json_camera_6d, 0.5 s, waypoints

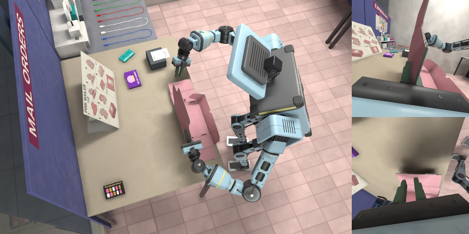R 15 -269 1882, -21 80 56, 89 -9 46, 20. L 61 81 1658, -29 -91 31, 95 -24 19, 3. Base. Camera 1682, 3 -42 -91
{"right": {"position": [0.015, -0.269, 1.882], "rotation": [-0.415, -0.589, 0.693, 0.885, -0.086, 0.457], "gripper": 0.020}, "left": {"position": [0.061, 0.081, 1.658], "rotation": [0.097, -0.352, -0.931, 0.953, -0.237, 0.189], "gripper": 0.003}, "base": [0.000, 0.000, 0.000]}

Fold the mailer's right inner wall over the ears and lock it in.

{"right": {"position": [0.015, -0.246, 1.914], "rotation": [-0.494, -0.432, 0.755, 0.847, -0.042, 0.530], "gripper": 0.000}, "left": {"position": [0.063, 0.087, 1.652], "rotation": [0.113, -0.298, -0.948, 0.952, -0.240, 0.189], "gripper": 0.000}, "base": [0.000, 0.000, 0.000]}
